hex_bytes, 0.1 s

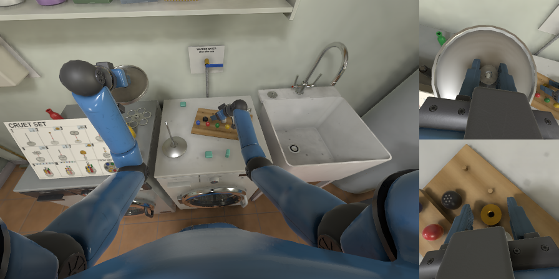R 43 698 653, -44 76 48, 74 0 68, 57. L -310 341 487, -13 58 80, 99 -1 17, 29. Base. Camera 728, 0 83 56, 100 0 0

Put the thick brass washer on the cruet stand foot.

8027FF807806802801D1A800800800800800800FF7800800800
